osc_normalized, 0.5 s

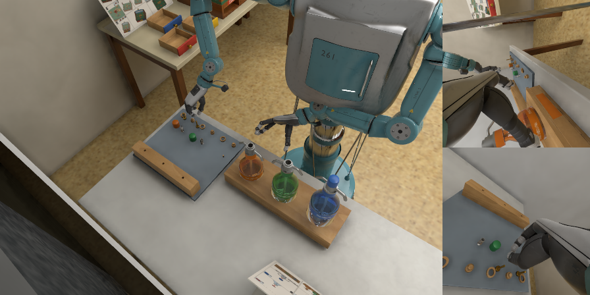R 289 -491 871, 4 -2 -100, 87 -50 5, 0, tips 16 37 122, 17 56 123, 6 44 72. L 268 -156 852, 80 -15 -57, 19 98 0, 96, tips 16 19 119, 21 -113 121, 4 -113 122. Base. Camera 970 132 1896, -46 -35 -82, -50 86 -9

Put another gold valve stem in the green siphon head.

[-0.056, -0.123, -0.174, -0.003, 0.003, -0.028, 0.81, 0.000, 0.000, 0.000, -0.006, -0.002, 0.001, 0.000, 0.000, 0.000, 0.000, 0.000, 0.000, 0.000, 0.000, 0.000, -1.00, 0.000, 0.000, 0.000, 0.000, 0.000, 0.000, 0.000, 0.000, 0.000, 0.000, 0.000, 0.000]
